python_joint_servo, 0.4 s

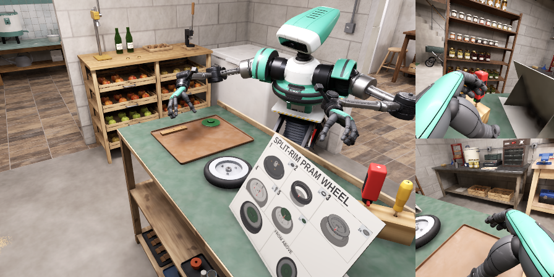R joints 36 71 -11 97 94 -48 27, 606 -348 963, 24 65 -73, 97 -18 15, 96, tips 15 -12 123, 21 106 124, 4 106 125, -13 107 122, -28 104 102. L joints 88 68 -72 124 9 -87 132, 617 309 1040, 84 -4 -54, -29 -87 -40, 67, tips 15 -6 125, 21 -88 126, 4 -89 125, -12 -89 122, -27 -90 109. Torso joints 173. Base. Camera 1587 463 1523, -72 -50 -48, -57 82 0
right.servo_j([0.629, 1.232, -0.190, 1.689, 1.641, -0.830, 0.478])
right.gripper.move(0.096)
right.move_thumb(0.015, -0.012, 0.123)
right.move_index(0.021, 0.106, 0.124)
right.move_middle(0.004, 0.106, 0.125)
right.move_ring(-0.013, 0.107, 0.122)
right.move_little(-0.028, 0.104, 0.102)
left.servo_j([1.531, 1.191, -1.263, 2.165, 0.159, -1.510, 2.312])
left.gripper.move(0.067)
left.move_thumb(0.015, -0.006, 0.125)
left.move_index(0.021, -0.088, 0.126)
left.move_middle(0.004, -0.089, 0.125)
left.move_ring(-0.012, -0.089, 0.122)
left.move_little(-0.027, -0.090, 0.109)
torso.move(0.173)
base.move(0.000, 0.000, 0.000)

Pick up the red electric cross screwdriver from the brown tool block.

right.servo_j([0.927, 0.962, -0.440, 1.621, 1.358, -0.906, 0.592])
left.servo_j([1.487, 1.179, -1.203, 2.052, 0.147, -1.570, 2.511])
left.move_middle(0.004, -0.088, 0.125)
